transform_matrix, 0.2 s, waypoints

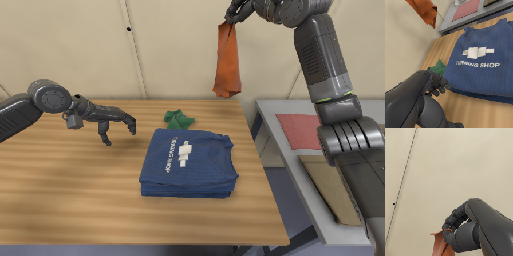R 704 -119 1292, 54 54 -64, 75 4 66, 0, tips 14 43 123, 21 55 125, 4 55 125, -13 50 122, -27 53 109. L 480 243 993, -1 0 -100, -64 76 0, 69, tips 15 -5 125, 21 -89 125, 4 -89 125, -13 -89 122, -27 -89 109. Base. Head 0 41. Camera 94 -2 1397, 73 0 -69, 0 -100 0
right matrix: -0.387 0.747 0.541 0.704 0.840 0.043 0.541 -0.119 0.381 0.664 -0.644 1.292; gripper: 0.000; thumb: 0.014 0.043 0.123; index: 0.021 0.055 0.125; middle: 0.004 0.055 0.125; ring: -0.013 0.050 0.122; little: -0.027 0.053 0.109
left matrix: -0.765 -0.645 -0.006 0.480 -0.645 0.765 -0.003 0.243 0.006 0.001 -1.000 0.993; gripper: 0.069; thumb: 0.015 -0.005 0.125; index: 0.021 -0.089 0.125; middle: 0.004 -0.089 0.125; ring: -0.013 -0.089 0.122; little: -0.027 -0.089 0.109
base: 0.000 0.000 0.000
head: 0.001 0.721

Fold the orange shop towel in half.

right matrix: -0.386 0.747 0.541 0.704 0.841 0.045 0.539 -0.118 0.379 0.663 -0.645 1.292; thumb: 0.015 0.047 0.121; index: 0.021 0.052 0.124; middle: 0.004 0.054 0.124; little: -0.027 0.054 0.109
left matrix: -0.764 -0.645 -0.006 0.480 -0.645 0.764 -0.006 0.244 0.008 -0.001 -1.000 0.992; gripper: 0.070; little: -0.027 -0.091 0.109
base: -0.002 0.023 0.000
